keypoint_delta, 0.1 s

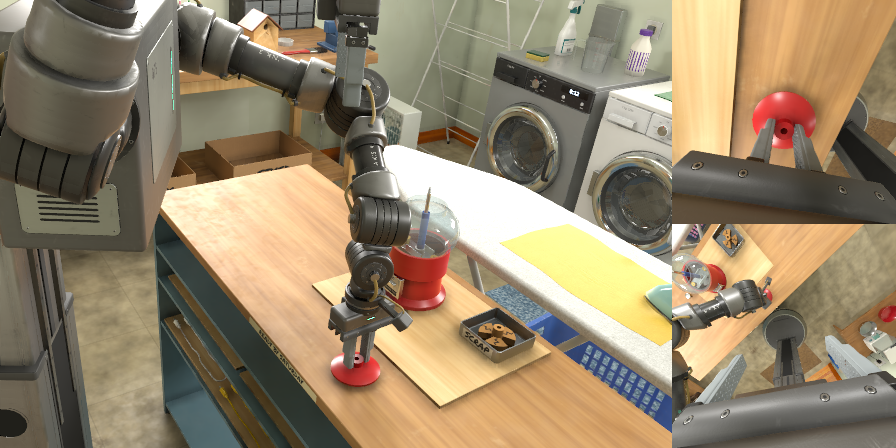R 35 249 824, 0 100 0, 7 0 -100, 110. L 104 792 927, 0 100 0, -83 0 -56, 25. Base. Camera 828, 4 49 87, 100 -8 0

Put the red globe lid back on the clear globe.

R500500500 L503480503504500502496500496 B500500500
